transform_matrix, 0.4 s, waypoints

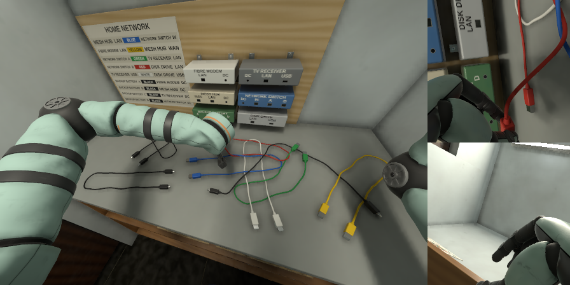R 506 -84 603, 74 63 21, -44 22 87, 16, tips 12 19 105, 13 59 105, 6 36 62. L 599 170 77, 29 63 -72, -91 42 0, 2, tips 13 -28 104, 13 -51 105, 6 -36 57. Base. Head 17 27. Camera 246 26 414, 66 26 -70, 27 -96 -9
right matrix: -0.503 -0.442 0.743 0.506 0.740 0.224 0.634 -0.084 -0.447 0.868 0.215 0.603; gripper: 0.016; thumb: 0.012 0.019 0.105; index: 0.013 0.059 0.105; middle: 0.006 0.036 0.062
left matrix: -0.299 -0.908 0.293 0.599 -0.654 0.419 0.630 0.170 -0.695 -0.004 -0.719 0.077; gripper: 0.002; thumb: 0.013 -0.028 0.104; index: 0.013 -0.051 0.105; middle: 0.006 -0.036 0.057
base: 0.000 0.000 0.000
head: 0.291 0.476

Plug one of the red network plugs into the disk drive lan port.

right matrix: -0.503 -0.442 0.743 0.506 0.740 0.224 0.634 -0.084 -0.447 0.869 0.215 0.603; thumb: 0.013 0.019 0.105
left matrix: -0.531 -0.658 0.534 0.608 -0.464 0.753 0.466 0.123 -0.709 -0.001 -0.705 0.094; gripper: 0.000; thumb: 0.014 -0.039 0.101; index: 0.015 -0.041 0.102; middle: 0.006 -0.036 0.055
